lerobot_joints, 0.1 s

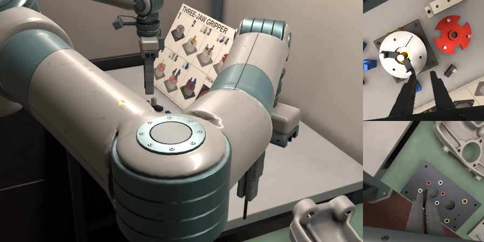R joints 105 96 -103 133 -90 93 -159, 349 -493 238, 0 0 -100, 29 -96 0, 4. L joints 76 36 -88 104 77 -87 40, 582 163 119, 0 0 -100, 48 88 0, 30. Torso joints 836. Base. Camera -148 -961 735, 53 70 -48, 80 -60 1
{"right_j1.pos": 105.4, "right_j2.pos": 96.1, "right_j3.pos": -102.8, "right_j4.pos": 133.2, "right_j5.pos": -89.5, "right_j6.pos": 92.9, "right_j7.pos": -159.5, "right_grip.pos": 3, "left_j1.pos": 76.2, "left_j2.pos": 36.0, "left_j3.pos": -88.2, "left_j4.pos": 104.3, "left_j5.pos": 77.5, "left_j6.pos": -86.6, "left_j7.pos": 39.7, "left_grip.pos": 24, "t1.pos": 836.4, "forward.pos": 0.0, "left.pos": 0.0, "turn_left.pos": 0.0}

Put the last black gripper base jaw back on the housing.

{"right_j1.pos": 105.4, "right_j2.pos": 96.0, "right_j3.pos": -102.8, "right_j4.pos": 133.2, "right_j5.pos": -89.5, "right_j6.pos": 92.9, "right_j7.pos": -159.5, "right_grip.pos": 0, "left_j1.pos": 76.9, "left_j2.pos": 37.3, "left_j3.pos": -91.9, "left_j4.pos": 96.6, "left_j5.pos": 78.2, "left_j6.pos": -81.4, "left_j7.pos": 7.5, "left_grip.pos": 24, "t1.pos": 836.2, "forward.pos": 0.0, "left.pos": 0.0, "turn_left.pos": 0.0}
